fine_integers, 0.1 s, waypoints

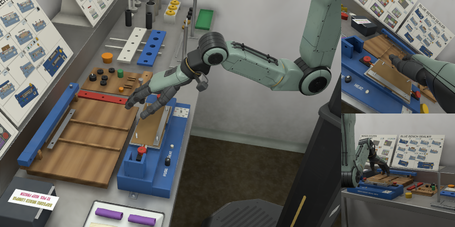R 289 354 118, 0 1 -100, 77 64 1, 44, tips 85 101 106, 35 161 127, 7 167 137, -21 131 144. Base. Camera -379 912 855, 57 -50 -65, -63 -77 4
28889,35436,11807,-13234,-28417,-139,4381,8500,10128,10636,3452,16099,12666,666,16739,13698,-2135,13109,14355,0,0,0

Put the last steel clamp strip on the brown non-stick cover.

28893,35414,11817,-13271,-28494,-88,3071,7315,12315,8779,3304,16597,12292,544,17780,12851,-2274,17257,11766,-16,-1,3
